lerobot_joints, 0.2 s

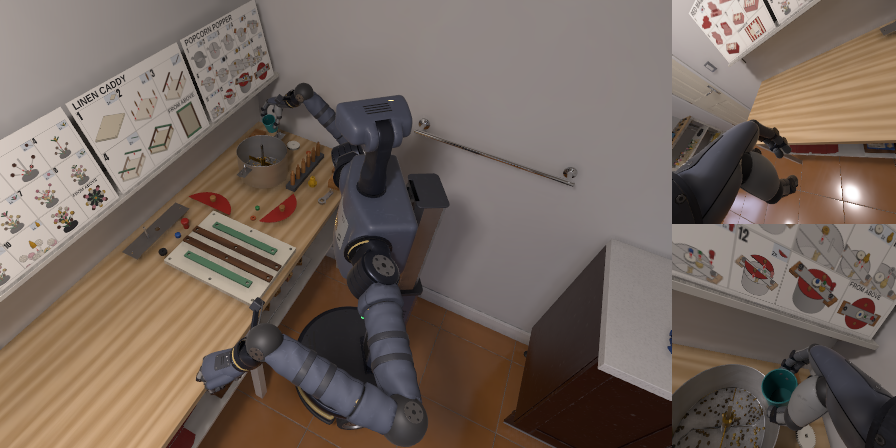R joints -28 49 69 109 52 -81 28, 334 -667 1081, 31 6 -95, 62 -77 15, 46, tips 15 15 125, 24 75 125, 7 75 126, -10 43 56, -22 42 51. L joints 112 95 -96 126 79 -73 32, 430 399 1123, 0 0 -100, -100 0 0, 33, tips 14 -23 124, 23 -70 125, 6 -71 125, -10 -40 66, -22 -39 60. Torso joints 745. Base. Camera 274 784 2090, -12 -65 -75, -99 10 7
{"right_j1.pos": -27.6, "right_j2.pos": 48.6, "right_j3.pos": 69.1, "right_j4.pos": 109.4, "right_j5.pos": 52.4, "right_j6.pos": -80.9, "right_j7.pos": 28.5, "right_grip.pos": 48, "right_thumb_x.pos": 15.3, "right_thumb_y.pos": 14.5, "right_thumb_z.pos": 124.7, "right_index_x.pos": 23.6, "right_index_y.pos": 75.2, "right_index_z.pos": 125.5, "right_middle_x.pos": 6.6, "right_middle_y.pos": 75.1, "right_middle_z.pos": 125.6, "right_ring_x.pos": -10.0, "right_ring_y.pos": 43.2, "right_ring_z.pos": 55.5, "right_little_x.pos": -21.9, "right_little_y.pos": 41.8, "right_little_z.pos": 50.7, "left_j1.pos": 112.4, "left_j2.pos": 95.1, "left_j3.pos": -96.0, "left_j4.pos": 125.9, "left_j5.pos": 78.7, "left_j6.pos": -73.0, "left_j7.pos": 32.5, "left_grip.pos": 34, "left_thumb_x.pos": 14.5, "left_thumb_y.pos": -22.8, "left_thumb_z.pos": 124.0, "left_index_x.pos": 23.4, "left_index_y.pos": -69.8, "left_index_z.pos": 125.2, "left_middle_x.pos": 6.3, "left_middle_y.pos": -70.8, "left_middle_z.pos": 125.2, "left_ring_x.pos": -9.8, "left_ring_y.pos": -40.0, "left_ring_z.pos": 65.9, "left_little_x.pos": -21.6, "left_little_y.pos": -38.7, "left_little_z.pos": 59.5, "t1.pos": 744.6, "forward.pos": 0.0, "left.pos": 0.0, "turn_left.pos": 0.0}

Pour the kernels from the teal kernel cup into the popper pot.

{"right_j1.pos": -24.8, "right_j2.pos": 47.2, "right_j3.pos": 70.8, "right_j4.pos": 105.7, "right_j5.pos": 58.3, "right_j6.pos": -81.4, "right_j7.pos": 28.8, "right_grip.pos": 32, "right_thumb_x.pos": 16.5, "right_thumb_y.pos": 33.0, "right_thumb_z.pos": 122.3, "right_index_x.pos": 22.7, "right_index_y.pos": 67.6, "right_index_z.pos": 124.0, "right_middle_x.pos": 6.0, "right_middle_y.pos": 65.0, "right_middle_z.pos": 122.3, "right_ring_x.pos": -10.1, "right_ring_y.pos": 43.5, "right_ring_z.pos": 55.4, "right_little_x.pos": -21.5, "right_little_y.pos": 41.8, "right_little_z.pos": 50.7, "left_j1.pos": 112.4, "left_j2.pos": 95.1, "left_j3.pos": -96.0, "left_j4.pos": 126.0, "left_j5.pos": 78.6, "left_j6.pos": -73.0, "left_j7.pos": 32.4, "left_grip.pos": 34, "left_thumb_x.pos": 14.5, "left_thumb_y.pos": -22.2, "left_thumb_z.pos": 124.0, "left_index_x.pos": 23.4, "left_index_y.pos": -69.9, "left_index_z.pos": 125.2, "left_middle_x.pos": 6.2, "left_middle_y.pos": -70.8, "left_middle_z.pos": 125.1, "left_ring_x.pos": -9.8, "left_ring_y.pos": -39.9, "left_ring_z.pos": 65.8, "left_little_x.pos": -21.4, "left_little_y.pos": -38.7, "left_little_z.pos": 59.6, "t1.pos": 744.6, "forward.pos": 0.0, "left.pos": 0.0, "turn_left.pos": 0.0}
